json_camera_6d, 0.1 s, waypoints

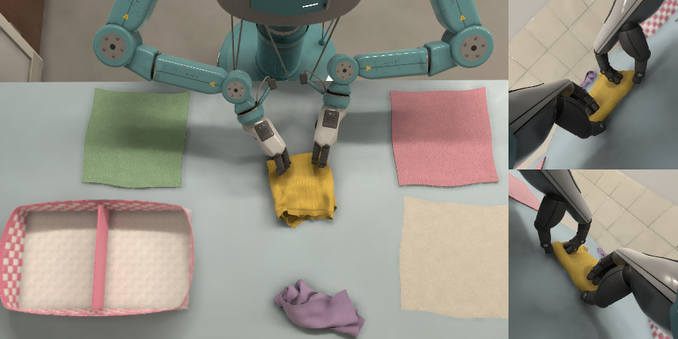R 60 -20 1279, 19 53 83, 47 69 -55, 24, tips 15 27 124, 21 66 125, 4 66 125. L 159 -38 1284, -6 58 81, 16 -80 58, 24, tips 15 -27 124, 21 -66 125, 4 -67 125. Base. Camera 2042, 0 -23 -97
{"right": {"position": [0.060, -0.020, 1.279], "rotation": [0.864, -0.490, 0.116, 0.466, 0.692, -0.551], "gripper": 0.024, "thumb": [0.015, 0.027, 0.124], "index": [0.021, 0.066, 0.125], "middle": [0.004, 0.066, 0.125]}, "left": {"position": [0.159, -0.038, 1.284], "rotation": [-0.984, -0.170, 0.046, 0.165, -0.797, 0.581], "gripper": 0.024, "thumb": [0.015, -0.027, 0.124], "index": [0.021, -0.066, 0.125], "middle": [0.004, -0.067, 0.125]}, "base": [0.000, 0.000, 0.000]}

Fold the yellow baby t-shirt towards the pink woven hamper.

{"right": {"position": [0.060, -0.020, 1.280], "rotation": [0.864, -0.490, 0.116, 0.467, 0.691, -0.551], "gripper": 0.013, "thumb": [0.015, 0.032, 0.124], "index": [0.021, 0.062, 0.125], "middle": [0.004, 0.061, 0.125]}, "left": {"position": [0.158, -0.037, 1.285], "rotation": [-0.984, -0.170, 0.046, 0.164, -0.797, 0.581], "gripper": 0.014, "thumb": [0.015, -0.032, 0.124], "index": [0.021, -0.062, 0.125], "middle": [0.004, -0.062, 0.125]}, "base": [0.000, 0.000, 0.000]}
